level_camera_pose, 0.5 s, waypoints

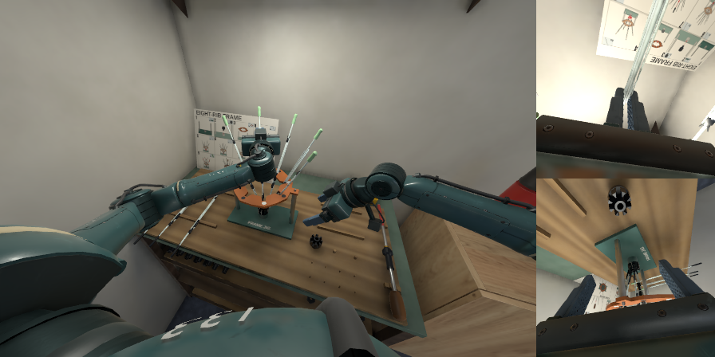R 140 407 342, -47 82 33, -56 1 -83, 96. L -27 269 566, -7 3 100, -100 0 -7, 8. Base. Head 19 40. Camera 1342, 0 64 77, 100 0 0
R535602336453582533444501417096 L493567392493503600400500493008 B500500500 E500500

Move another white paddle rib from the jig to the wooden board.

L489534389493507600400500493000
